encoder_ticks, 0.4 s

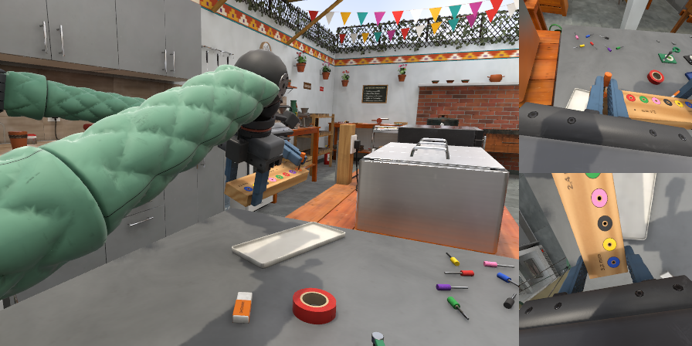R joints 59 51 -48 108 -89 98 12, 736 -257 189, -5 34 -94, 62 -73 -30, 56. L joints 80 27 -83 99 -125 34 -153, 877 -159 232, 51 -73 -45, -83 -55 -4, 8. Torso joints 636. Camera 627 -853 335, 22 96 -18, 97 -22 2
2716,2629,1505,3281,1041,3162,2189,56,2964,2356,1101,3173,628,2434,305,8,636

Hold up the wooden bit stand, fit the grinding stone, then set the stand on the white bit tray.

2715,2630,1507,3282,1041,3159,2188,46,2957,2360,1102,3176,623,2429,307,0,636
